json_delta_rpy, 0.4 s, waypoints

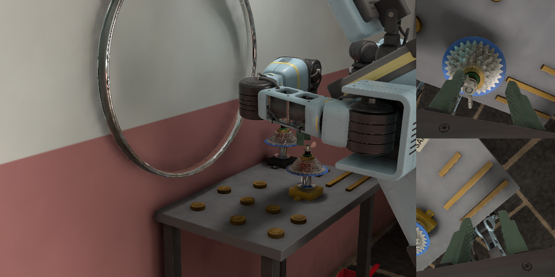R 351 -353 213, -1 0 -100, -50 -86 0, 36. L 432 -130 173, 0 0 -100, 20 -98 0, 57. Base. Camera -355 1330 620, 60 -76 -26, -79 -62 -1

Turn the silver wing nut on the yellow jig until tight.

{"right": {"position": {"x": -0.1, "y": -0.5, "z": 0.2}}, "left": {"position": {"x": 8.5, "y": -31.0, "z": 0.6}, "rotation": {"roll": -0.4, "pitch": -0.5, "yaw": 26.2}, "grip": 0.51}, "base": {"forward": 0.1, "left": -0.1, "turn_left": 0.0}}
